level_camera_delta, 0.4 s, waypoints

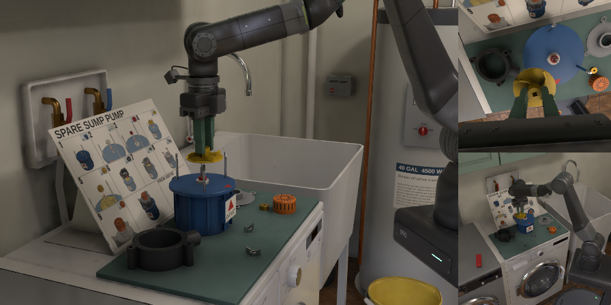R -55 305 1157, 0 100 0, 51 0 86, 22. Camera 530, 0 27 96, 100 1 0

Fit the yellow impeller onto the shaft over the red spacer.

R491508564500509500478
